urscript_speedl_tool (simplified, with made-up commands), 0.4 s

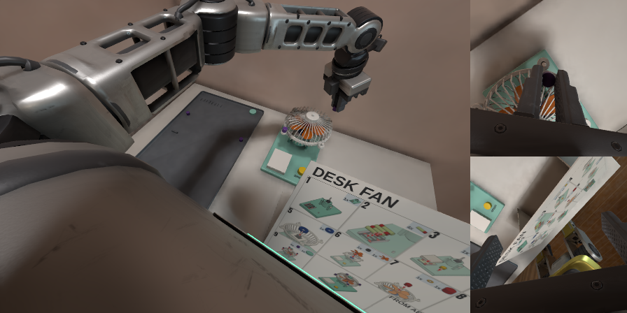R 380 56 29, 0 100 0, 38 0 -92, 110. L 317 319 395, 36 93 8, 25 -1 -97, 15. Base. Head 32 57. Camera 512, 0 84 54, 100 0 0

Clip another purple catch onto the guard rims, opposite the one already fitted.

right: speedl(in_tool([0.000, 0.000, 0.000, 0.00, 0.00, 0.00]), a=5)
right: rq_move(0)
left: speedl(in_tool([0.007, -0.001, 0.040, 0.01, 0.00, -0.03]), a=5)
left: rq_move(255)
set_base([0.000, 0.000, 0.000])
set_head([0.00, 0.00])
